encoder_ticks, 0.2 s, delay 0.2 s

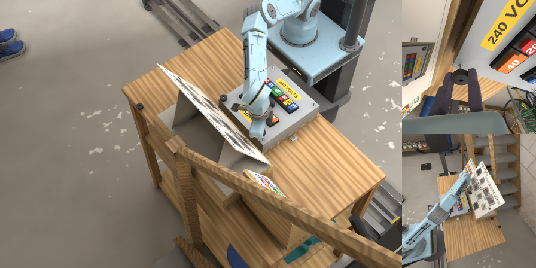R joints -14 54 47 58 -58 95 -107, 587 373 111, -8 10 -99, -77 -63 0, 25. Torso joints 452. Base. Camera 1253 1090 1613, -27 -47 -84, -81 59 -6
1893,2664,2586,2705,1387,3131,833,25,452,0,0,2048

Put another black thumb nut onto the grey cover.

1878,2676,2583,2689,1382,3128,827,0,452,0,0,2048
